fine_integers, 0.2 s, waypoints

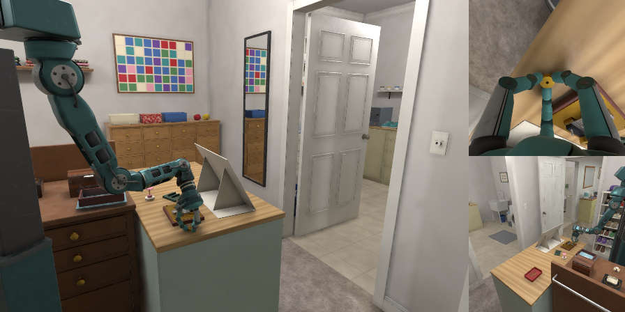R 415 -189 15, 0 0 -100, 41 91 0, 19, tips 0 -17 152, 16 9 152, -16 9 152. Base. Camera -422 -773 545, 88 41 -23, 43 -90 1
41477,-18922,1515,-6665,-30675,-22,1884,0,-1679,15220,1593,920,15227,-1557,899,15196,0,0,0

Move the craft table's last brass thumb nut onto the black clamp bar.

41491,-18933,1602,-6666,-30682,-20,386,0,-826,14837,441,248,14593,-515,332,14655,2,0,-3
